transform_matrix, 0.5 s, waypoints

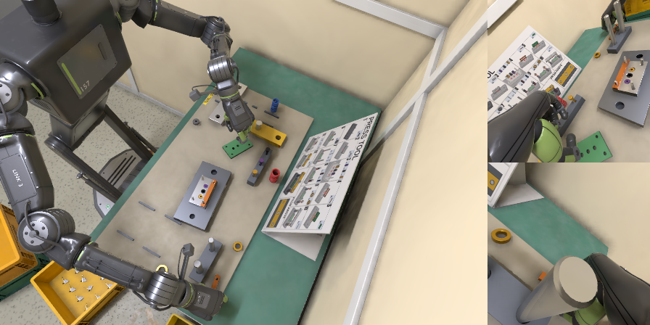R 662 -334 12, -2 10 -99, 99 14 0, 3, tips 17 33 107, 18 57 108, 6 45 62, -10 42 56, -22 42 51. L 498 110 140, 0 0 -100, -89 45 0, 14, tips 17 -26 107, 17 -68 108, 7 -43 74, -10 -40 66, -21 -39 60. Base. Camera 719 -380 972, -16 44 -88, 89 46 7
right matrix: -0.135 0.991 -0.017 0.662 0.985 0.136 0.103 -0.334 0.104 -0.003 -0.995 0.012; gripper: 0.003; thumb: 0.017 0.033 0.107; index: 0.018 0.057 0.108; middle: 0.006 0.045 0.062; ring: -0.010 0.042 0.056; little: -0.022 0.042 0.051
left matrix: -0.449 -0.893 -0.001 0.498 -0.893 0.449 -0.003 0.110 0.004 0.000 -1.000 0.140; gripper: 0.014; thumb: 0.017 -0.026 0.107; index: 0.017 -0.068 0.108; middle: 0.007 -0.043 0.074; ring: -0.010 -0.040 0.066; little: -0.021 -0.039 0.060
base: 0.000 0.000 0.000

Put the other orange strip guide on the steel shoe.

right matrix: -0.135 0.991 -0.015 0.648 0.985 0.135 0.103 -0.329 0.104 -0.001 -0.995 0.169; gripper: 0.000; thumb: 0.018 0.043 0.102; index: 0.020 0.048 0.103; ring: -0.011 0.043 0.056; little: -0.021 0.042 0.052
left matrix: -0.449 -0.893 -0.001 0.497 -0.893 0.449 -0.003 0.109 0.003 -0.001 -1.000 0.140; middle: 0.007 -0.044 0.073
